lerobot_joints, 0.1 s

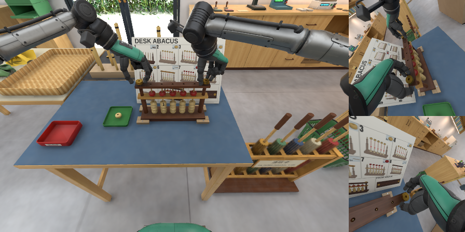R joints 108 26 -93 87 61 -101 103, 601 -114 193, 0 1 -100, 70 -72 -1, 35, tips 15 22 125, 24 72 126, 7 72 126, -10 40 66, -21 39 60. L joints 101 41 -84 73 115 -71 -47, 598 136 193, 0 0 -100, -23 97 0, 35, tips 15 -22 125, 24 -72 126, 6 -72 126, -10 -40 66, -21 -39 59. Torso joints 207. Base. Camera 159 1 473, 67 0 -74, 0 -100 0
{"right_j1.pos": 107.6, "right_j2.pos": 26.1, "right_j3.pos": -92.5, "right_j4.pos": 86.9, "right_j5.pos": 61.3, "right_j6.pos": -100.5, "right_j7.pos": 102.9, "right_grip.pos": 37, "right_thumb_x.pos": 15.2, "right_thumb_y.pos": 21.8, "right_thumb_z.pos": 124.6, "right_index_x.pos": 23.8, "right_index_y.pos": 72.3, "right_index_z.pos": 125.6, "right_middle_x.pos": 6.6, "right_middle_y.pos": 71.8, "right_middle_z.pos": 125.5, "right_ring_x.pos": -9.7, "right_ring_y.pos": 40.1, "right_ring_z.pos": 66.3, "right_little_x.pos": -20.9, "right_little_y.pos": 38.9, "right_little_z.pos": 59.5, "left_j1.pos": 101.3, "left_j2.pos": 41.0, "left_j3.pos": -84.3, "left_j4.pos": 73.5, "left_j5.pos": 115.4, "left_j6.pos": -70.6, "left_j7.pos": -46.9, "left_grip.pos": 36, "left_thumb_x.pos": 14.8, "left_thumb_y.pos": -22.0, "left_thumb_z.pos": 124.5, "left_index_x.pos": 23.8, "left_index_y.pos": -71.9, "left_index_z.pos": 125.6, "left_middle_x.pos": 6.5, "left_middle_y.pos": -72.1, "left_middle_z.pos": 125.7, "left_ring_x.pos": -10.1, "left_ring_y.pos": -40.1, "left_ring_z.pos": 66.4, "left_little_x.pos": -21.5, "left_little_y.pos": -38.7, "left_little_z.pos": 59.2, "t1.pos": 206.6, "forward.pos": 0.0, "left.pos": 0.0, "turn_left.pos": 0.0}

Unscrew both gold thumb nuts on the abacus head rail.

{"right_j1.pos": 109.5, "right_j2.pos": 16.4, "right_j3.pos": -96.5, "right_j4.pos": 72.5, "right_j5.pos": 69.3, "right_j6.pos": -110.1, "right_j7.pos": 119.8, "right_grip.pos": 37, "right_thumb_x.pos": 15.2, "right_thumb_y.pos": 21.2, "right_thumb_z.pos": 124.6, "right_index_x.pos": 24.1, "right_index_y.pos": 72.0, "right_index_z.pos": 125.9, "right_middle_x.pos": 6.5, "right_middle_y.pos": 72.8, "right_middle_z.pos": 125.4, "right_ring_x.pos": -9.7, "right_ring_y.pos": 40.0, "right_ring_z.pos": 65.4, "right_little_x.pos": -20.7, "right_little_y.pos": 38.9, "right_little_z.pos": 59.7, "left_j1.pos": 100.6, "left_j2.pos": 30.7, "left_j3.pos": -82.1, "left_j4.pos": 55.9, "left_j5.pos": 121.5, "left_j6.pos": -87.8, "left_j7.pos": -73.5, "left_grip.pos": 37, "left_thumb_x.pos": 14.7, "left_thumb_y.pos": -22.2, "left_thumb_z.pos": 124.5, "left_index_x.pos": 23.8, "left_index_y.pos": -72.0, "left_index_z.pos": 125.6, "left_middle_x.pos": 6.5, "left_middle_y.pos": -72.6, "left_middle_z.pos": 125.7, "left_ring_x.pos": -10.2, "left_ring_y.pos": -40.1, "left_ring_z.pos": 66.3, "left_little_x.pos": -20.5, "left_little_y.pos": -38.8, "left_little_z.pos": 59.7, "t1.pos": 207.0, "forward.pos": 0.0, "left.pos": 0.0, "turn_left.pos": 0.0}
